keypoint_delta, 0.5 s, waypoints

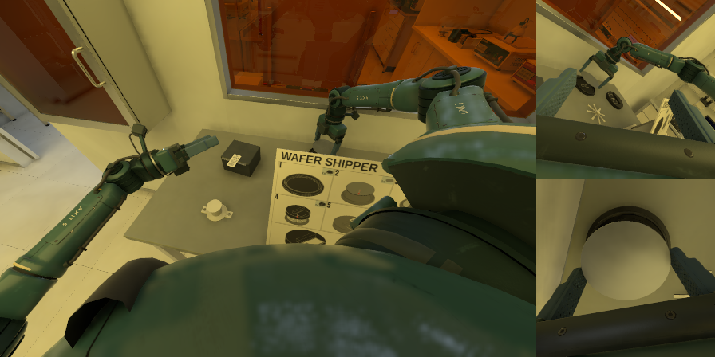R 237 503 591, -1 100 1, 42 1 -91, 99. L -151 303 377, 85 -9 53, 40 -54 -74, 110. Base. Head -34 51. Camera 1408, 0 77 64, 100 0 0

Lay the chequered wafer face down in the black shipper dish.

R499517497502499496499499504 L500500500500500500500500500 B500500500
